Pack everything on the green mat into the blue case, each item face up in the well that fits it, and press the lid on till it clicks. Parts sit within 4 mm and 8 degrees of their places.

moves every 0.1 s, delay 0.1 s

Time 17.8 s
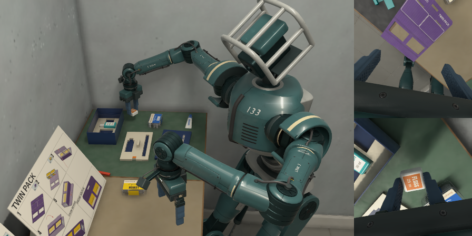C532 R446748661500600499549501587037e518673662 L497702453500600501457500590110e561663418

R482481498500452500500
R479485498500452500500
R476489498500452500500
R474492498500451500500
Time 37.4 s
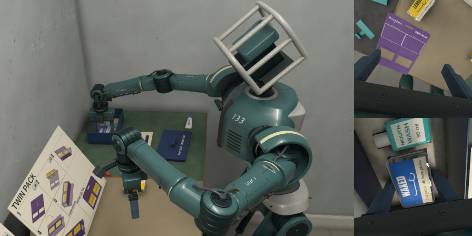C532 R416761630501600499600499494067e489688622 L470702461500600501481500598110e523662410

R500485500
R502473499
R506464497
R514465493500500500465
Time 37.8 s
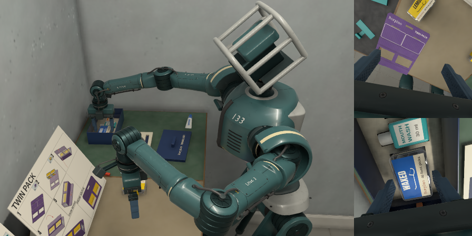C532 R417752629501600500600499494067e492683627 L470702461500600501481499598110e523662410

R526474487e524483531
R536482483500500500500
R543491479
R547498477
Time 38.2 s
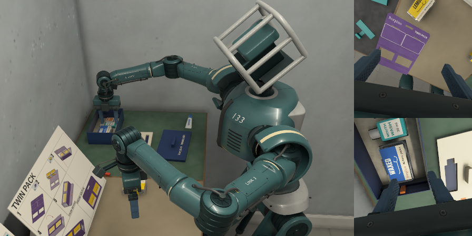C532 R429741623500600500600500494044e504678641 L470702461500600501481500598110e523662410

R548503476
R545507478
R539513481
R532520484
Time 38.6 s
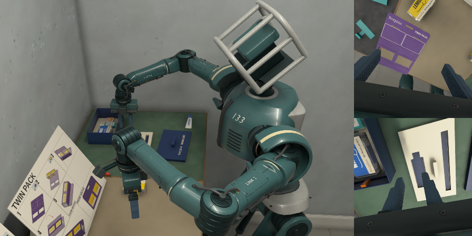C532 R449743614500600500600500494032e516677649 L470702461500600501480499598110e523662410

R521523489499499500500
R511522494
R505517498
R502511499
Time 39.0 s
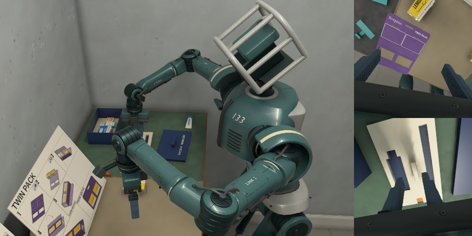C532 R457752610500600500600500495032e518678650 L470702461500600501480499598110e523662410

R500505500
hold
hold
R501504500
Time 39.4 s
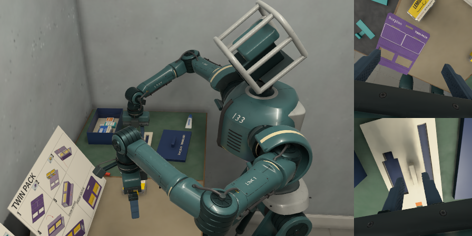C532 R457754610500600499600500495032e518679650 L470702461500600501480500598110e523662410

R501508500
R501513500
R500516500
R500514500
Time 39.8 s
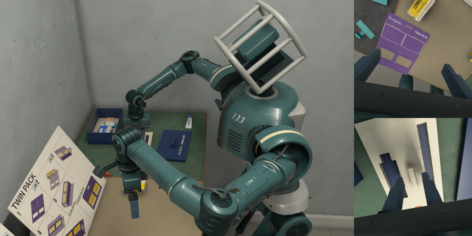C532 R458759610500600499600500495032e517680649 L470702461500600501480500598110e523662410

R500509500
hold
R500501500
R500500500500500500468
